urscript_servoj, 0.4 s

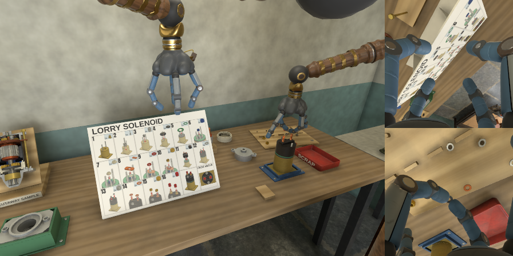R joints 49 75 -115 106 -113 71 58, 594 -207 66, 0 0 -100, -99 -12 0, 7, tips 0 -13 163, 122 0 174, 0 13 163, -130 0 170. L joints 78 98 -99 129 -90 78 -49, 505 384 318, 0 0 -100, -17 -99 0, 83, tips 0 51 179, 52 0 179, 0 -51 178, -52 0 179. Torso joints 455. Base. Camera -191 553 569, 86 -28 -43, -32 -95 -3
servoj([0.8594, 1.3026, -2.0085, 1.8543, -1.9740, 1.2419, 1.0044]) # right
rq_move(246) # right
set_thumb([0.000, -0.013, 0.163]) # right
set_index([0.122, 0.000, 0.174]) # right
set_middle([0.000, 0.013, 0.163]) # right
set_ring([-0.130, 0.000, 0.170]) # right
servoj([1.3690, 1.7055, -1.7244, 2.2588, -1.5673, 1.3663, -0.8589]) # left
rq_move(147) # left
set_thumb([0.000, 0.051, 0.179]) # left
set_index([0.052, 0.000, 0.179]) # left
set_middle([0.000, -0.051, 0.178]) # left
set_ring([-0.052, 0.000, 0.179]) # left
set_torso([0.455])
set_base([0.000, 0.000, 0.0000])

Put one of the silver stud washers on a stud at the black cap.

servoj([0.8728, 1.4114, -1.8980, 1.9880, -1.8535, 1.3406, 0.9797]) # right
rq_move(255) # right
set_thumb([0.000, -0.009, 0.160]) # right
set_middle([0.000, 0.009, 0.160]) # right
set_ring([-0.125, 0.000, 0.173]) # right
servoj([1.3681, 1.7043, -1.7263, 2.2581, -1.5692, 1.3655, -0.8585]) # left
rq_move(146) # left
set_index([0.051, 0.000, 0.179]) # left
set_torso([0.457])
set_base([0.000, 0.000, -0.0001])
